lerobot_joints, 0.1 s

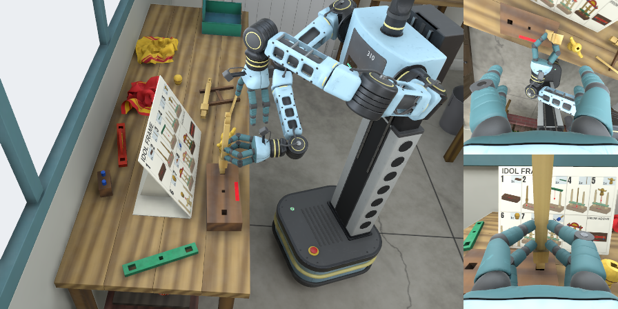R joints 70 -12 -117 68 -2 -98 -153, 569 57 147, 96 -25 -8, -25 -97 2, 12, tips 19 -13 130, 19 15 131, -19 15 130, -19 -14 130. L joints 114 21 -97 73 -69 98 -37, 520 84 347, 0 0 -100, 0 -100 0, 112, tips 19 66 131, 19 -66 131, -19 -66 131, -19 66 131. Torso joints 703. Base. Camera 909 948 1098, -26 -65 -71, -95 30 7
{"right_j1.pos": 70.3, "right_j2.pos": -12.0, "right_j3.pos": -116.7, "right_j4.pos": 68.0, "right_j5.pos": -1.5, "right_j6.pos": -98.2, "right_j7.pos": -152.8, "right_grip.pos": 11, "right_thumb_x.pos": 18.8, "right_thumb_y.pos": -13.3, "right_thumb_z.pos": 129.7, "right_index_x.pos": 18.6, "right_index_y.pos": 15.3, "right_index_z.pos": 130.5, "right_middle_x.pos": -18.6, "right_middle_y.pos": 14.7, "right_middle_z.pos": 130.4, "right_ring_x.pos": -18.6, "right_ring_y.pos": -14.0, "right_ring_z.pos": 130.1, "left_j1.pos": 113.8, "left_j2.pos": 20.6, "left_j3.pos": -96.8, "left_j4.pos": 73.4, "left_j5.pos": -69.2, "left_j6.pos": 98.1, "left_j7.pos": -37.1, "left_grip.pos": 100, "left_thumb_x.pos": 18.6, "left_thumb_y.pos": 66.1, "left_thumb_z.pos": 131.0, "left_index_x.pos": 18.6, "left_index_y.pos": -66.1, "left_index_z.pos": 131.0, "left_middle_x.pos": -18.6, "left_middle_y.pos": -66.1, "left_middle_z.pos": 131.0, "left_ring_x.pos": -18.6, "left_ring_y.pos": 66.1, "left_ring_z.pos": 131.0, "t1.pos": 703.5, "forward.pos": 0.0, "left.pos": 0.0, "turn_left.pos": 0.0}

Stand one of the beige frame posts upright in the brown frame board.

{"right_j1.pos": 69.9, "right_j2.pos": -12.2, "right_j3.pos": -116.9, "right_j4.pos": 67.2, "right_j5.pos": -1.6, "right_j6.pos": -97.8, "right_j7.pos": -152.6, "right_grip.pos": 0, "right_thumb_x.pos": 18.8, "right_thumb_y.pos": 13.8, "right_thumb_z.pos": 114.6, "right_index_x.pos": 18.6, "right_index_y.pos": -27.6, "right_index_z.pos": 95.6, "right_middle_x.pos": -18.6, "right_middle_y.pos": -27.1, "right_middle_z.pos": 97.5, "right_ring_x.pos": -18.6, "right_ring_y.pos": 26.1, "right_ring_z.pos": 100.0, "left_j1.pos": 113.8, "left_j2.pos": 20.6, "left_j3.pos": -96.8, "left_j4.pos": 73.2, "left_j5.pos": -69.2, "left_j6.pos": 98.1, "left_j7.pos": -37.2, "left_grip.pos": 100, "left_thumb_x.pos": 18.6, "left_thumb_y.pos": 66.1, "left_thumb_z.pos": 131.0, "left_index_x.pos": 18.6, "left_index_y.pos": -66.1, "left_index_z.pos": 131.0, "left_middle_x.pos": -18.6, "left_middle_y.pos": -66.1, "left_middle_z.pos": 131.0, "left_ring_x.pos": -18.6, "left_ring_y.pos": 66.1, "left_ring_z.pos": 131.0, "t1.pos": 703.5, "forward.pos": 0.0, "left.pos": 0.0, "turn_left.pos": 0.0}
